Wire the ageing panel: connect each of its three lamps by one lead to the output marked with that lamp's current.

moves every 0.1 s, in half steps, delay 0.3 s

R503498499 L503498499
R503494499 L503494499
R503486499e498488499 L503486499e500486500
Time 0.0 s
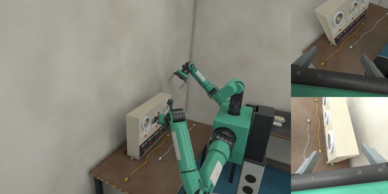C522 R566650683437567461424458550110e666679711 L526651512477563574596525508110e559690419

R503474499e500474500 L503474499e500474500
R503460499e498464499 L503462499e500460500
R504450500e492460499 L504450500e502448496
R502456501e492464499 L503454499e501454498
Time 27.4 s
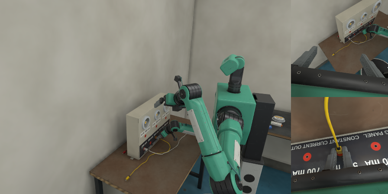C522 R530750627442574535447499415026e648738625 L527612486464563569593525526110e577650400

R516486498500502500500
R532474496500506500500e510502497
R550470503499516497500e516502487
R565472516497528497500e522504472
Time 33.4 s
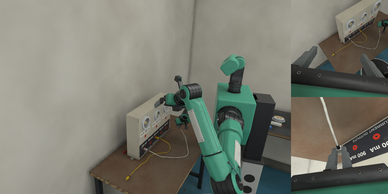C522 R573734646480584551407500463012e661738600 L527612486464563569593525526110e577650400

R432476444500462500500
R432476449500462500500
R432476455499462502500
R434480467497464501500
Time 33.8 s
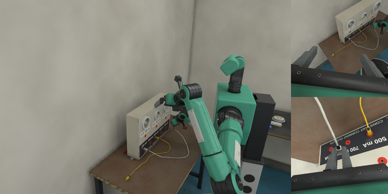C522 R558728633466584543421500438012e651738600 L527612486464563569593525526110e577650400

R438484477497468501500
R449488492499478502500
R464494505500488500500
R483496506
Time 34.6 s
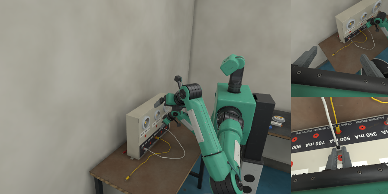C522 R536723623454584528447500415012e632736605 L527612486464563569593525526110e577650400

R497500507
R491500511
R488500513502500501500
R486500514
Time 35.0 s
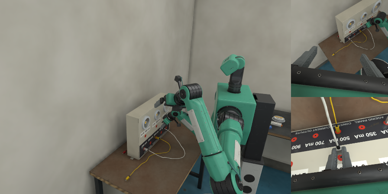C522 R536723623453584528448499415012e632736605 L527612486464563569593525526110e577650400

R484498513
R484498513
R481498514
R480498518
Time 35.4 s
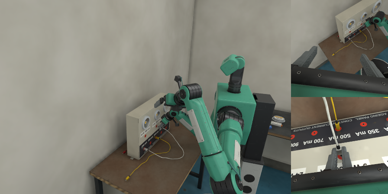C522 R532723626453584529447500415012e630736606 L527612486464563569593525526110e577650400

R477498519
R477498519
R479498520
R480498518
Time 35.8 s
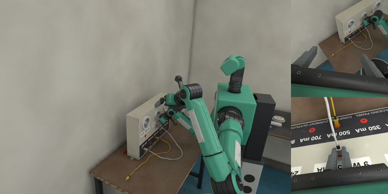C522 R529723628454584528448500415012e626735607 L528612485463563569593525526110e577650400

R488498513
R498500506
R500498506
R500498506
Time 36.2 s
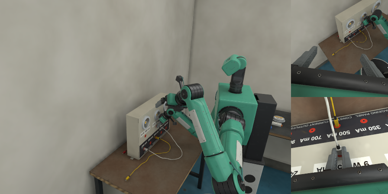C522 R529723628455585527447500415012e625734607 L528611485463563569593526526110e578650400

hold
R498498506
Re499500508
R503498503
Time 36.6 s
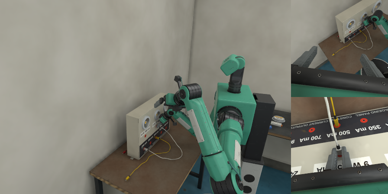C522 R529723628454584528448500415012e626735607 L527612486464563569593525526110e577650400

R506498502
R506498500
hold
hold
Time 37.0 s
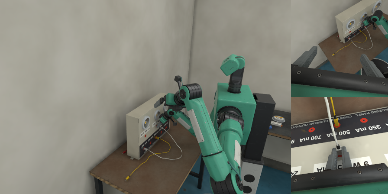C522 R529723628453584528448500415012e626735608 L527612486464563569593525526110e577650400

R506498500500502500520
hold
hold
hold
Re497500524
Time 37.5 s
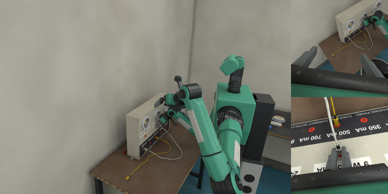C522 R529723628453583529447500415015e627735608 L527612486464563569593525526110e577650400

Re497500566
R501498503e496494595
Re495488602
Re492482600
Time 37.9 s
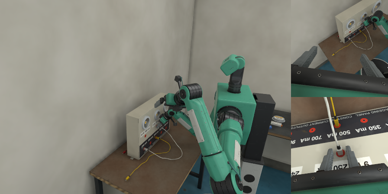C522 R530723628453583529447500415032e627735610 L527612485463563569593525526110e577650400

R502498501e491476598
Re488470594
R502496501e486464592
Re484460588
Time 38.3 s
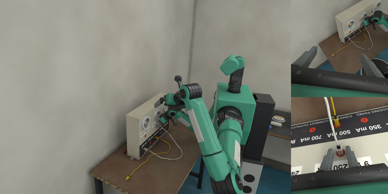C522 R530723628454583530447500415032e626733631 L527612486464563569593525526110e577650400

Re483456584
R502498501497498501500e482452581
Re480448576
Re478444571
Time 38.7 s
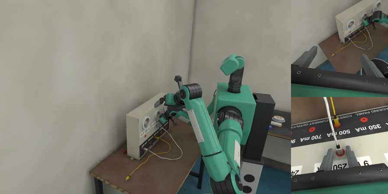C522 R530723628454583530447501415032e624726650 L527612486463563569593525526110e577650400

R500496500e475438566
Re475436561
Re475434557
Re473434550
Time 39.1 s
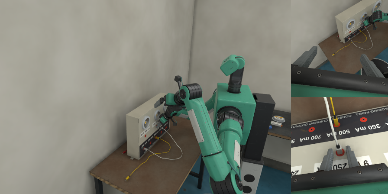C522 R530723628453584529447500415032e620715667 L527612486464563569593525526110e577650400

R505494498e475436541
R514484486500498500500e476452527
R521476465500492500500e478478506
R518478434499480502500e474500485
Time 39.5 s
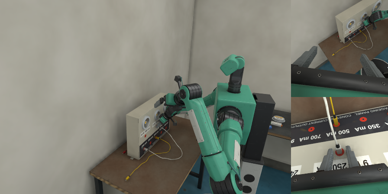C522 R529723628453584529447500415032e614701679 L527612486464563569593525526110e577651400

R508488411499468502500e466508471
R496500399502464501500e459512462
R482510396501462503500e453512455
R472518394499462502500e453512451
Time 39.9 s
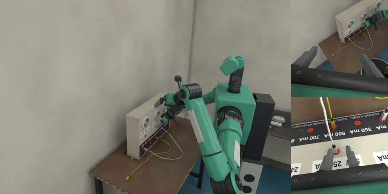C522 R532719620451583526453500412032e609695681 L527612486464563569593525526110e577651400

R466522393499462502500e453512446
R460524395499462502500e460520439
R455528398499462502500
R451530402499464502500
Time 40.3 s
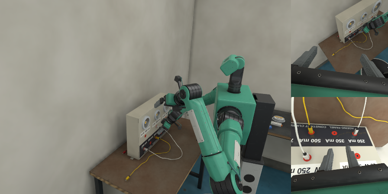C522 R529721598445583512479500402032e600697672 L527612486464563569593525526110e577650400

R448532405500464504500
R444532408498464504500
R442532409499464502500e456490443
R438534412499464502500e455484441
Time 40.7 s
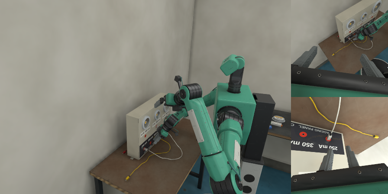C522 R519728575443582496507500400032e591700659 L527612486463563569593525526110e577650400

R435534415498466504500e458486438
R434536419497466503500e460484434
R432538423497464501500
R428538428499462502500
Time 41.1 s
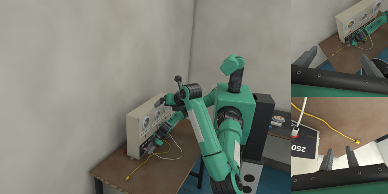C522 R506735555445581481533500406032e582699646 L527612486463563569593525526110e577650400

R428538432498464504500
R431538442497466503500
R442536453497470501500
R458530470499480502500
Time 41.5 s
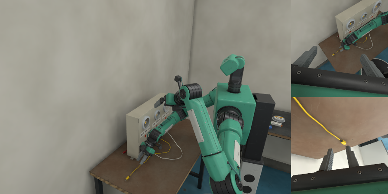C522 R493743540450581468554500416032e573695631 L527612486463563569593525526110e577650400

R474522483499490502500
R491512496
R499502502
hold
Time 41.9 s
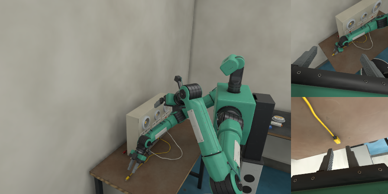C522 R478752527459580456573500432032e568691614 L527612485464563569593525526110e577650400

hold
R495512496500504500500
R487526490500508500500
R489534489500508500500
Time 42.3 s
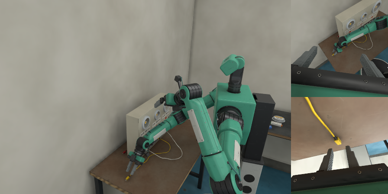C522 R476754526459579455574500433032e568691611 L527612486464563569593525526110e577650400

R494534493500506500500
R498528499
R501520503
R504510502
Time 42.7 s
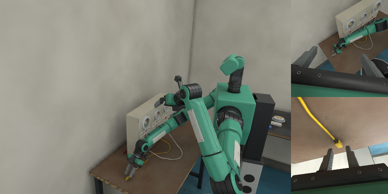C522 R474759524458579457571500430032e569691604 L527612485463563569593525526110e577650400

hold
hold
hold
R504502502500500500490
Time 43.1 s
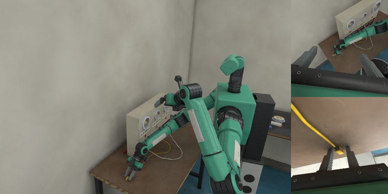C522 R473763524457579457570500429032e569692599 L527612486463563569593525526110e577650400

R502498501500500500468
hold
hold
hold
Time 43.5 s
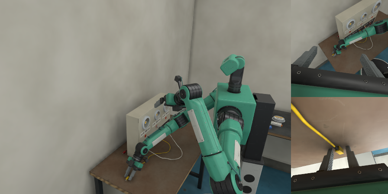C522 R473763524457579457570499429032e569692600 L527612486464563569593525526110e577650400

R504494502
R507480505
R510462508499504502500
R518446520499516502500e492494562
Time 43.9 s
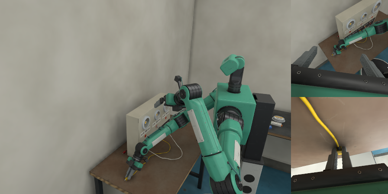C522 R473763524457579457570499429012e569692599 L527612486464563569593525526110e577650400

R530440532500526500500
R539444542500532500500
R546450547498534499500
R548456552498536499500
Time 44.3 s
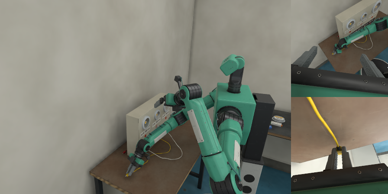C522 R475755527453579461564500423012e569692608 L527612486464563569593525526110e577650400

R549460554500536500500
R550462557500536500500e517514548
R552464558500536500500
R553468560501536498500
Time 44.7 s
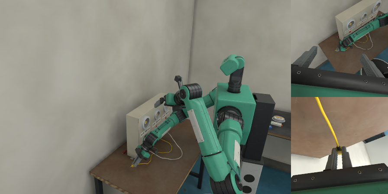C522 R485745537445579473543500410012e571694624 L527612486464563569593525526110e577650400

R553470560501536498500
R552470562500536500500
R552470562500536500500e518510529
R551474562501536498500e517508526
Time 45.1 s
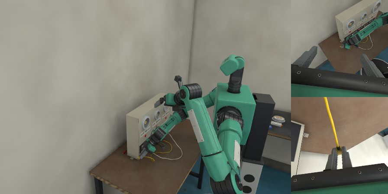C522 R496738549440579489518500402012e576698635 L527612486464563569593525526110e577650400

R548474563501536498500e518510520
R545476564501536498500e518510518
R542476560501536498500e516510515
R538478561501536498500e513510512
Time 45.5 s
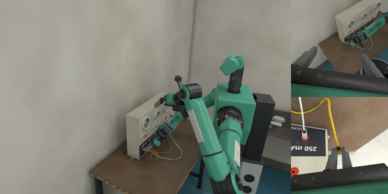C522 R506731562439579505491500400012e581700642 L527612486464563569593525526110e577650400

R530478560500536500500e511508509
R519482555500534500500e507504505
R509486551501530498500
R496490542501522498500
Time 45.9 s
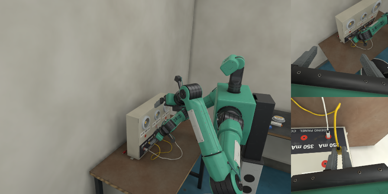C522 R514726576442579521465500406012e585703646 L527612486464563569593525526110e577650400

R488494530500512500500
R490496515
hold
hold
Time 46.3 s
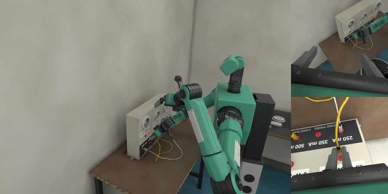C522 R515723585448579532448500415012e586703647 L527612486464563569593525526110e577650400

hold
hold
R498498504
R494498509
R489498511501500498500
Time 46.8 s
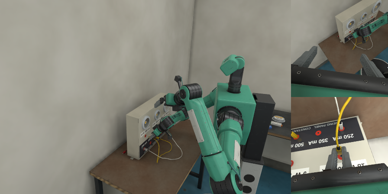C522 R514723586448579532447500415012e586703648 L527612486464563569593525526110e577650400

R487498512
R487498512
R486498514
R481498514
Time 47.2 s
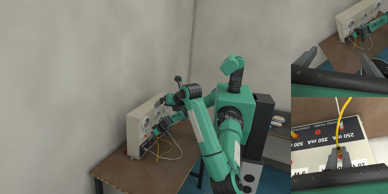C522 R512723588448579532447500415012e585702648 L527612486464563569593525526110e577650400

R478498517
R478498517
R475498518e493488506
R481498516e493488506
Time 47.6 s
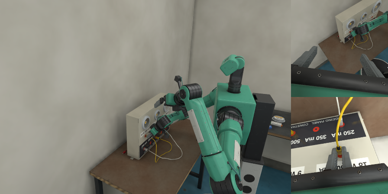C522 R508723590449580532447501415012e585701649 L527612486464563569593525526110e577650400

R481498514
R490498509
R498498504
R501498503
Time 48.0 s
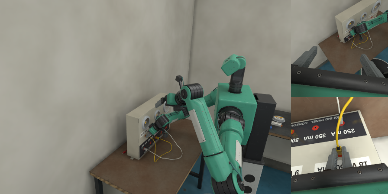C522 R507723591450581532448501415012e584700649 L528611485463563569593526526110e578650400

hold
hold
R504498502
R506498500
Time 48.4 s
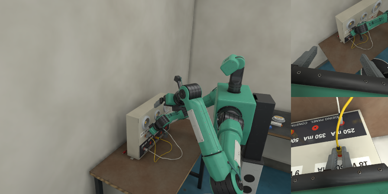C522 R507723591449580532447501415012e584700649 L527612486464563569593525526110e577650400

hold
hold
hold
R507498499500500500520
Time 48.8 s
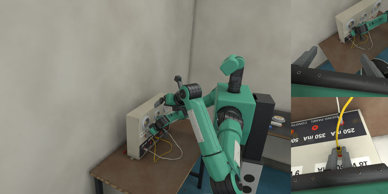C522 R507724591449579532447501415012e584700649 L527612486464563569593525526110e577650400

hold
hold
hold
R508492501
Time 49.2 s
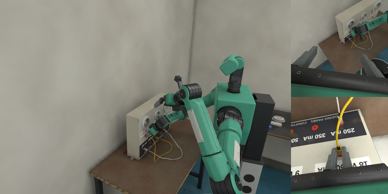C522 R507724591448579532447500415012e585701649 L527612486464563569593525526110e577650400

R523482501
R546474508498496499500
R570470520498488499500
R583472536500482500500e542496567
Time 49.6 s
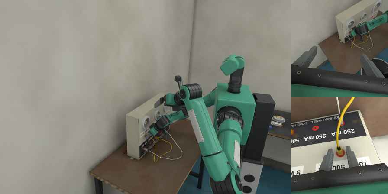C522 R508723590448579532448501415032e585701649 L527612486464563569593525526110e577650400

R586478548501480498500e554492580
R586486559499480497500e568490588
R583492566499478497500e580486591
R579496571499478497500e591478595
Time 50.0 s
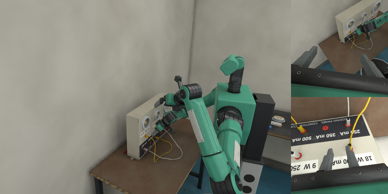C522 R521717594446580528454500411032e591701658 L527612486464563569593525526110e577650400

R575500576499480497500e600468595
R572502579501480498500
R568504582501478498500
R565508585499478497500
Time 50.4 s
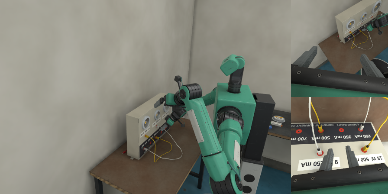C522 R538715607444581518469500405032e608698678 L527612486464563569593525526110e577650400

R560510587499480497500
R557512588500480500500e634398563
R552514590500480500500
R549516593501480498500
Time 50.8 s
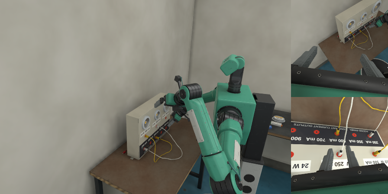C522 R553717625443582509485500401032e634686697 L527612486464563569593525526110e577651400

R543518595501478498500
R539520596499478497500
R533522593499480497500
R528524596501480498500
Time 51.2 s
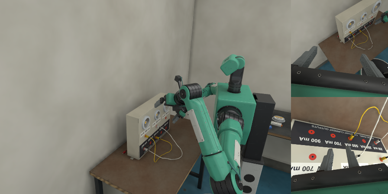C522 R563719641443582501498500400032e662664708 L527612486464563569593525526110e577651400

R523526598500478500500
R516528599500480500500
R511530600501480498500
R506532597501480498500
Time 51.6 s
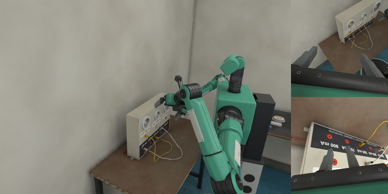C522 R571725664445583491515499401032e678644708 L527612486463563569593525526110e577650400

R498534596503480499500
R488538592503480499500
R480538591501482498500
R471540587500482500500
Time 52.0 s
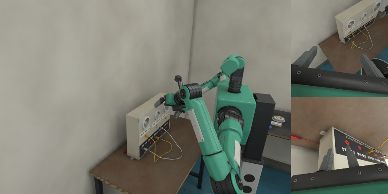C522 R573731683448584483528499404032e682639707 L527612486464563569593525526110e577650400

R464540584502484501500
R454542581503488499500
R444542574e427572498
R442540563e424564495
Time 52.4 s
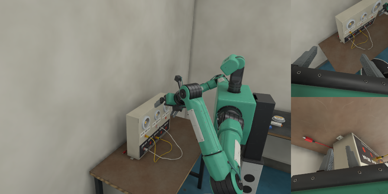C522 R569740706451584475543498410032e676648708 L527612486464563569593525526110e577650400

R443532550e428554492
R453524537
R464518524
R478510513
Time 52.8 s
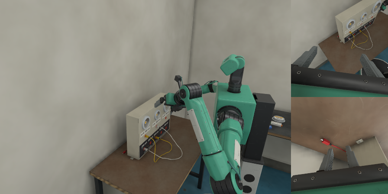C522 R557750722453584473548498412032e662663708 L527612486463563569593525526110e577650400

R491502505
R500498500
hold
hold
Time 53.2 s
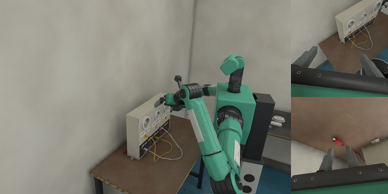C522 R549754728453584473548499412032e652670706 L527612486463563569593525526110e577651400

hold
hold
R501498498
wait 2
R494512493
R487526490499502502500
R489534491
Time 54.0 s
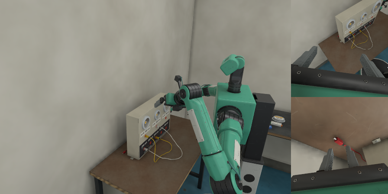C522 R549754728453584474548499412032e651670706 L527612486463563569593525526110e577651400

R492534493500502500500
R497530497500502500500
R499522497
R502510501
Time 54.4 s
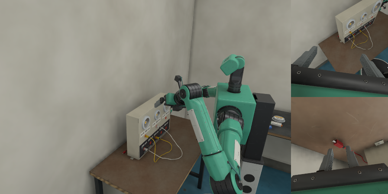C522 R546759727452584474547499412032e649674705 L527612486463563569593525526110e577651400

hold
hold
hold
R501502498500500500490
